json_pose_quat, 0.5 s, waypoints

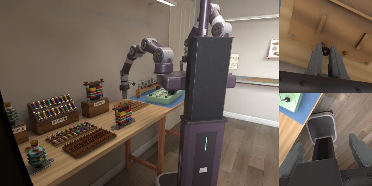R 336 -101 303, 0 0 -100, 0 -100 0, 94. L 514 405 50, 1 0 -100, -83 56 -1, 17. Base. Camera -1015 508 498, 95 -15 -26, -15 -99 0
{"right": {"position": [0.336, -0.101, 0.303], "rotation": [0.001, 1.000, 0.000, -0.001], "gripper": 0.094}, "left": {"position": [0.514, 0.405, 0.050], "rotation": [0.004, -0.470, 0.883, -0.001], "gripper": 0.017}, "base": [0.000, 0.000, 0.000]}

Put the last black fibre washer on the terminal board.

{"right": {"position": [0.335, -0.101, 0.303]}, "left": {"position": [0.341, 0.404, 0.127], "rotation": [0.001, -0.671, 0.742, 0.001], "gripper": 0.009}}
